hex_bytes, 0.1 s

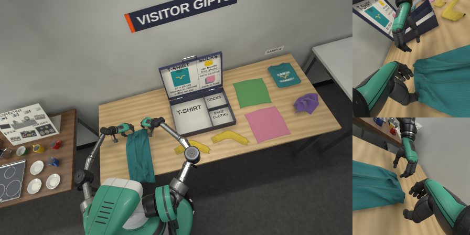R -446 1374 658, -18 98 7, -89 -19 40, 45, tips 15 17 124, 21 77 125, 4 77 125, -13 78 121, -28 80 109. L -597 1397 635, 5 100 4, -80 6 -59, 45, tips 15 -17 124, 21 -77 125, 4 -77 125, -13 -78 122, -28 -80 109. Base. Camera 2270, -14 87 47, 99 16 0

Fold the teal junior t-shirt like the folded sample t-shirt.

80B80F80781B7F283D8748008008008008008008008008008008008008008008007EE8417E77FF7F5781869800800800800800800800800800800800800800800800800800800
